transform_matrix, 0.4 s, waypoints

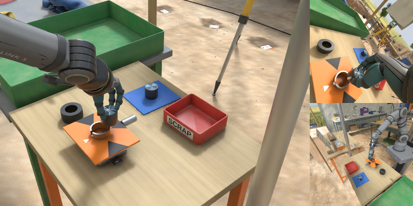R 490 94 108, 0 0 -100, 73 69 0, 31, tips 14 17 105, 18 61 105, 3 60 106. Base. Camera 332 -520 616, 32 72 -61, 92 -40 1
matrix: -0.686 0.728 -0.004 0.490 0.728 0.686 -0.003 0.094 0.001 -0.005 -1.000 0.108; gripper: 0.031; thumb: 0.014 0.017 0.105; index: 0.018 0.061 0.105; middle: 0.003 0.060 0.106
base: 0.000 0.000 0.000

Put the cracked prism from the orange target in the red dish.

matrix: -0.207 0.978 -0.006 0.661 0.978 0.207 -0.001 0.084 0.001 -0.006 -1.000 0.101; gripper: 0.016; thumb: 0.015 0.038 0.099; index: 0.017 0.048 0.102; middle: 0.004 0.053 0.103
